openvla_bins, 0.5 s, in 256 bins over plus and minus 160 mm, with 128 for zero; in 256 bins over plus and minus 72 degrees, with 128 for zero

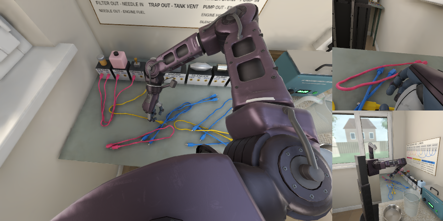R -35 29 526, 31 65 69, -63 69 -36, 8, tips 14 25 90, 15 54 92, 5 36 62, -8 34 56, -18 33 50. Base. Head -19 62. Camera 517, 0 -47 -88

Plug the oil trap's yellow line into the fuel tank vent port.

122 132 136 132 125 132 30 128 127 128 128 129 128 128 128 128 128 128 128 128 128 128 128 128 128 128 128
